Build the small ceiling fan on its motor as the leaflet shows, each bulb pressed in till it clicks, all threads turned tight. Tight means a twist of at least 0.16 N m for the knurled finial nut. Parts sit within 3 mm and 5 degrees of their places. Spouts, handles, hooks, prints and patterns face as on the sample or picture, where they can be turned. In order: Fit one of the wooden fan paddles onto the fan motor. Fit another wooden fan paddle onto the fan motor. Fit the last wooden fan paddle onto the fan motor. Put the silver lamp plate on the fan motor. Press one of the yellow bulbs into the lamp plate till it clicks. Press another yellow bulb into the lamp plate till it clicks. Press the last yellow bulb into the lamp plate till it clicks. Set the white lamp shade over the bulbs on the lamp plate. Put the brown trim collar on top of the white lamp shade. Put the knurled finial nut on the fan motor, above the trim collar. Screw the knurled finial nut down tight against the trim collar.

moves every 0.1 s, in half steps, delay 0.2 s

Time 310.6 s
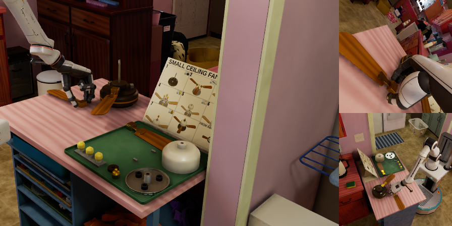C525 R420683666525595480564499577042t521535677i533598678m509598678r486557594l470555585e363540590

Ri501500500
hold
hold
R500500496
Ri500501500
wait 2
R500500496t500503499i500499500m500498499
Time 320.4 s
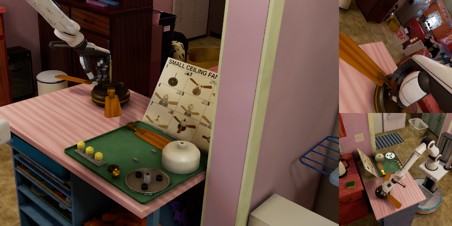C525 R436667685527596489542499591025t521545675i533591677m509592677r485561580l469559572e370541588

R501498514500502500500
R500498520
R500498520502504500500t508535487m499483493
R501498514
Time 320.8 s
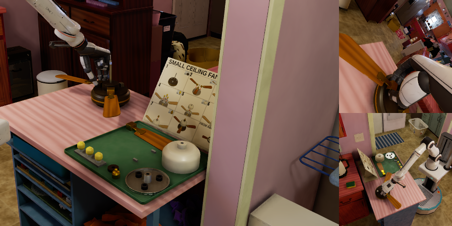C525 R436667686527596488542499591025t521545675i533591677m509591677r485561580l469559572e370542589

R499498508
hold
hold
R498498504500500496500t503519495i499492498m500492497
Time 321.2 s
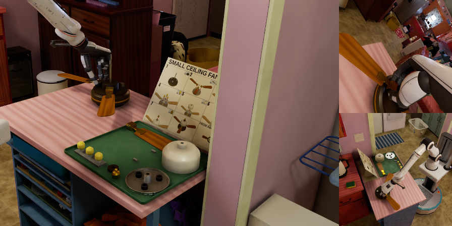C525 R436667688527596488544499590025t522544676i533590677m508590677r485561580l469559572e370543590

R498498504499500494500t500499500i500499500m500499500
R498498502497500492500i500501500m500501500
R498498502497498492500t501499500i500502500m500502500
R498496500497500492500t501500500i500503500m500502500
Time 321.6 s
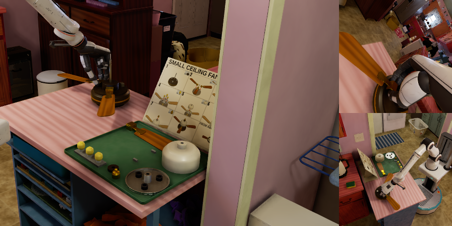C525 R436667688530594486544499590028t521541676i533591677m508591677r485561580l469559572e369543591

R498496500499500494500t501499500i500503500m500503500
R498496500500500496500t500498499
Ri500499500m500501500
Ri500499500
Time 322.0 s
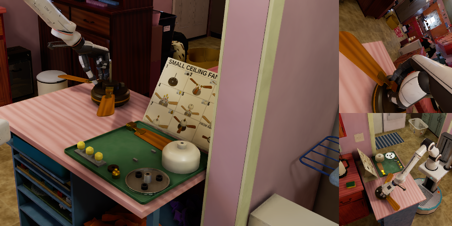C525 R436667689534593485543498590033t522540676i533594677m508594677r485561580l469559572e368543592

Rt500498500i501500500m500501500r500500504l500499502
R500496498t500496501i501503500m500503500r501499506l500497508
R500480496i501504501m501503501r501497510l500498505
R500458496l501498508
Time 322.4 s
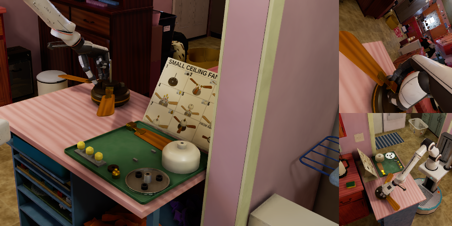C525 R436667689535593485544498590036t522538675i533594677m508595677r486560583l468558575e368543591

R498430498r499500504l502499506
R500412498m500501500r499500503
R503398492r500500503
R508396481500502504500
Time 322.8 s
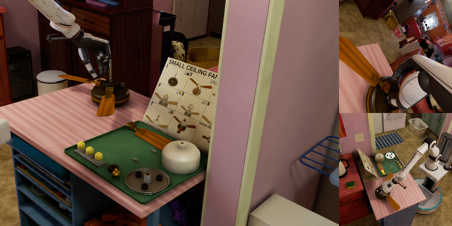C525 R436653689535593486543498590041t522535676i534598678m509598678r486559591l470555584e365538586

R520404464501504506500r500499502
R531414447503506508500
R543440428505508513500
R553466413505512515500
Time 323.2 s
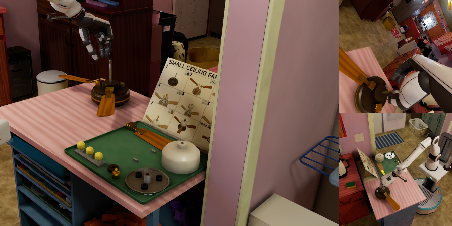C525 R439634683532594486545498589041t522535676i534598678m509598678r486558593l470555584e363533577

R558494405505512515500
R558510405507512515500
R556520405509512515500
R556522405507512513500
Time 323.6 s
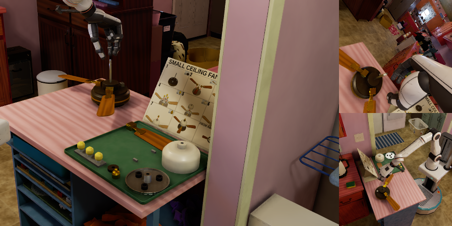C525 R451630662520597489553499585042t522535676i534598678m509598678r486557594l470555584e363528564

R554522407507512513500
R554524407509512513500
R554528407509510513500
R551532411507510511500
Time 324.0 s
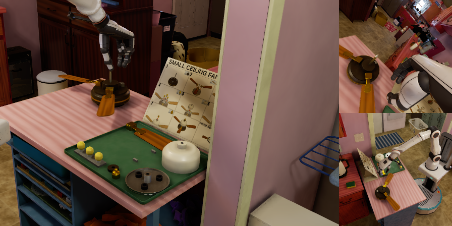C525 R461634644510599494559499580042t522535676i534598678m509598678r486557594l470555584e365528559

R549544412507510511500
R546556420507510511500
R539572434505508509500
R529584447506506505500
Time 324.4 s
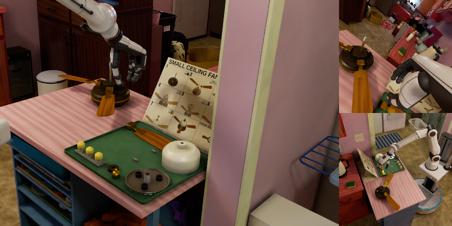C525 R472643625501600500565499576042t522535676i534598678m509598678r486557594l470555584e372529556

R518590466504506502500
R508588481
R501566492
R498542498
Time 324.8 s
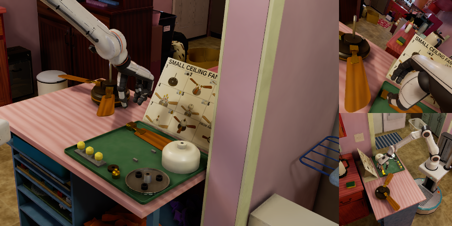C525 R478664615496600504569500573042t522535676i534598678m509598678r486557594l470555584e386535557

R498518500
hold
hold
hold
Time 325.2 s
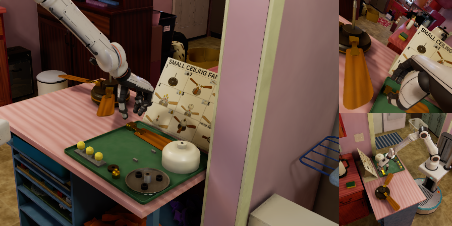C525 R478671615496600504569500572042t522535676i534598678m509598678r486557594l470555584e389537558

hold
R498498502
R496498502
R496498502
hold
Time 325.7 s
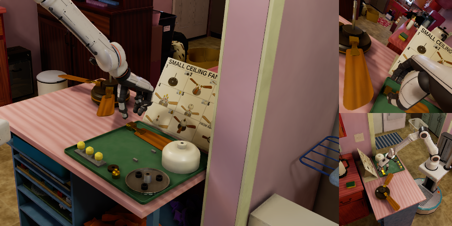C525 R478670615497600504569500573042t522535676i534598678m509598678r486557594l470555584e389537558

hold
hold
R498512498
R498528496
R500542496
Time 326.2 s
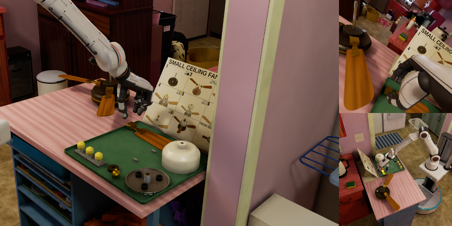C525 R478670615497600504569500573042t522535676i534598678m509598678r486557594l470555584e389537558

R500544498500500500500
R498536500
R498524500
R498510500
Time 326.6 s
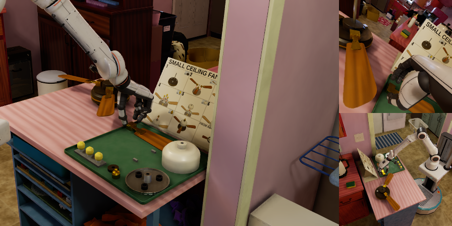C525 R478680615496600503569500573042t522535676i534598678m509598678r486557594l470555584e395541560

hold
hold
Rt500502501i500496500m500497500
R498498498t500507501i500491500m500492500
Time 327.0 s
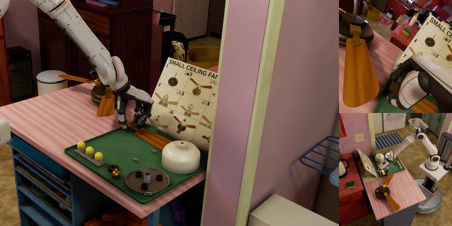C525 R478682615496600503569500573042t522535676i534598678m509598678r486557594l470555584e396542560

Rt500511500i500489500m500488500
Rt499507500i500494500m500495500
Rt500500499i500499500
Rt501515495i498492497m500494497r500500498l500500499
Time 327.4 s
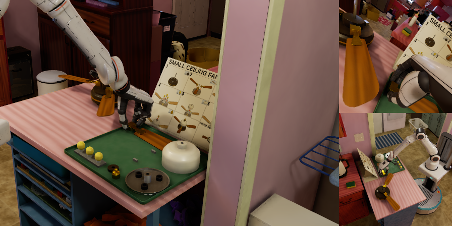C525 R478682615496600503569500573029t522540677i534590679m509591678r486557594l470555584e395542560

Rt503530490i497485495m499487494r500500496l500500496
Rt504540485i497479493m499482492r500500496l501501496
Rt504539485i497479492m499482492r500500496l501501496
Rt504539485r500500496l501501496
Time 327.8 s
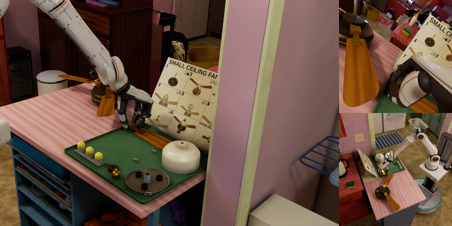C525 R478682615496600503569500573025t521542676i533589678m509589677r486557591l470556582e396542560

Rm499482492r500501496
Rr500501496l500501497
Rr500501496l500501497
R498496500t505537486i497480493r500501496l500501497
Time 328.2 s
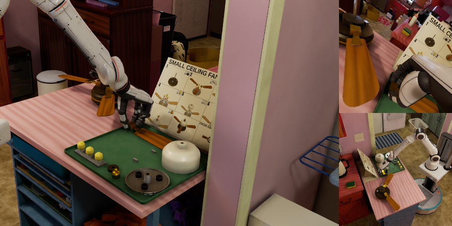C525 R478682615496600503569500573025t521543676i533588678m509589677r486557586l470557578e396542560

R498484500
R498470500t504536487i497481494m498483493r499501497l500501498
R498452500
R498438502
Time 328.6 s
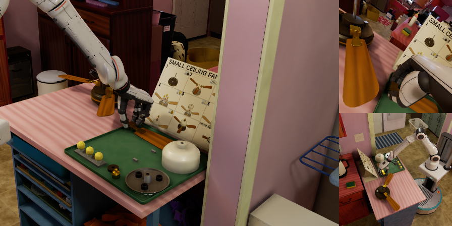C525 R478680615496600504569500573025t521543676i534588678m509589677r486559582l469558574e394541560

R495430508t504534488m500484493r500502499l500501499
R495434512i498481493
R495448512t504533488r500502499
R495466508i497482494
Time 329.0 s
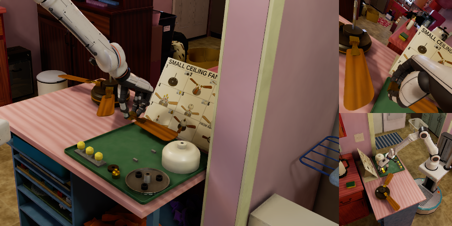C525 R478667616497600504569500572025t521543676i533589678m509589677r486560580l469559572e386535557

R498482504i497483494
hold
hold
hold
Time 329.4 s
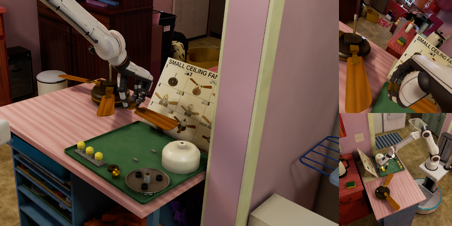C525 R477661617497600504569500573025t521543676i534588678m509589677r486561579l469560572e384534557

hold
R498478500
R498456500
R498426500500498500500
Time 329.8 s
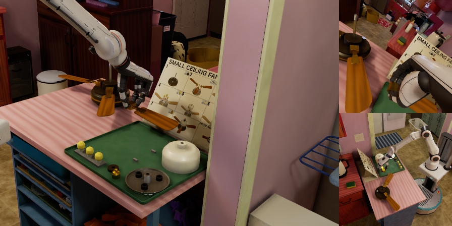C525 R477660618496600504569500573025t521543676i534588678m509589677r486561579l469560572e383534557

R498406502
R497394508500496500500
R494392518500490500500
R491392529500484500500
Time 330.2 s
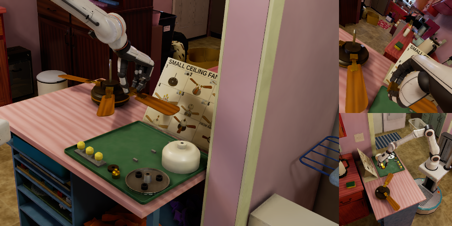C525 R477641619496600504568499574025t521543676i534588678m509589677r486561579l469560572e375530554

R488396541500478500500
R486414555500470500500
R483430569500464500500
R483452573500462502500
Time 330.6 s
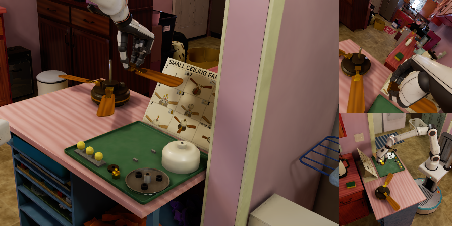C525 R475620627497600503555499584025t521543676i534588678m509589677r486561579l469560572e372529554

R481470570502462502500
R481484572502462500500
R481490572502462500500
R481494570502462500500t505533489i497482494
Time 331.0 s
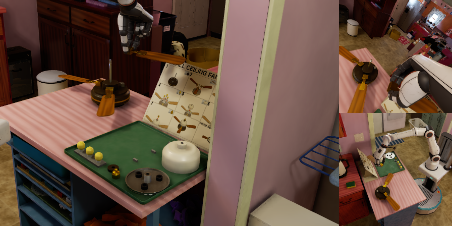C525 R472612641496600502532500595025t521543676i534588678m509589677r486561579l469560572e377531558

R483494571504462500500
R481496572504462500500
R481500570502462500500
R481508570502462500500
